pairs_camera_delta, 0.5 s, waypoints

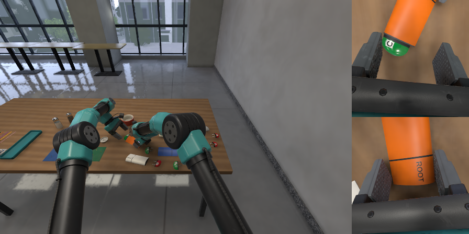R -233 160 956, -49 49 72, 49 -53 70, 60. L -341 102 958, 60 69 41, -23 64 -73, 71. Camera 716, 0 -81 -59

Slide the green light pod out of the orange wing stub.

R: position x=+1 y=+0 z=+3 rotation rx=+0.6 ry=-1.2 rz=-0.8 grip=-11 | L: position x=+0 y=+0 z=+0
